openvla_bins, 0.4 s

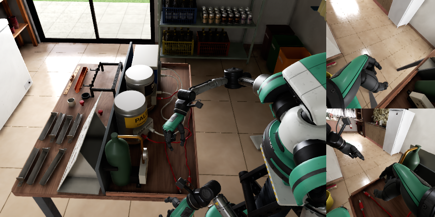R 58 160 1082, 18 95 25, -83 28 -48, 24, tips 15 20 124, 15 74 125, 6 43 74, -10 40 66, -21 39 60. L 4 376 944, -52 14 85, 37 -86 36, 28, tips 15 -17 125, 15 -76 126, 7 -44 74, -10 -40 66, -21 -39 60. Base. Camera 1080, 0 -73 -68

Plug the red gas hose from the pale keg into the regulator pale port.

135 185 176 102 167 127 14 129 144 125 129 111 125 128 128 126 128 128 126 128 128 127 128 128 128 128 128 128 73 128 128 128 128 128 128 128 128 128 128 128 128 128 128 128 128 128 128
